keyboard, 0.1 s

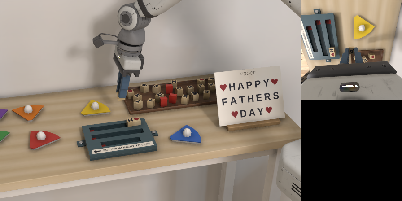R -75 665 1206, -17 99 -4, -29 -1 96, 17. Base. Camera 743, 1 50 87, 100 -1 0

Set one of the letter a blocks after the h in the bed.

> s11 i1 q11 x17
